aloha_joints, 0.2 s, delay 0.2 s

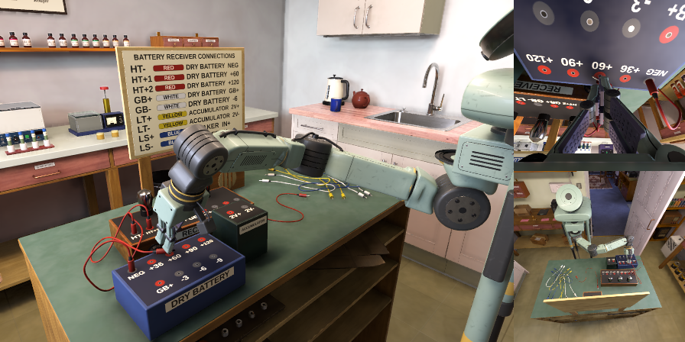R joints -28 102 -79 73 69 -104 87, 594 557 104, 48 7 -88, -15 99 0, 0. Torso joints 608. Base. Camera 26 837 482, 68 -64 -35, -68 -73 1
[-0.481, 1.784, -1.382, 1.277, 1.205, -1.819, 1.514, 0.00, 0.608, 0.000, 0.000, 0.000]

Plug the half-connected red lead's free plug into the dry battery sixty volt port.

[-0.494, 1.812, -1.358, 1.241, 1.213, -1.842, 1.484, 0.21, 0.608, 0.000, 0.000, 0.000]
